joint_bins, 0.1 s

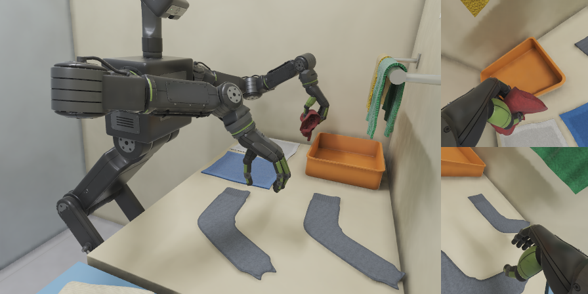R joints 112 59 -111 121 -111 58 -125, 472 -200 959, 0 0 -100, 97 25 0, 48, tips 15 15 124, 21 78 126, 4 78 125, -13 79 121, -27 81 109. L joints 66 57 -41 96 64 -100 33, 503 357 989, -24 -3 -97, -96 -12 24, 19, tips 15 -27 125, 21 -63 126, 4 -60 125, -12 -56 122, -27 -57 110. Torso joints 371. Base. Camera 632 -884 1293, -35 87 -34, 92 39 5

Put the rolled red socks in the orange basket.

128 128 128 128 128 128 128 128 128 128 128 128 128 128 128 128 128 128 128 128 128 128 128 131 124 127 116 125 130 120 40 128 128 128 128 128 128 128 128 128 128 128 128 128 128 128 128 128 128 128
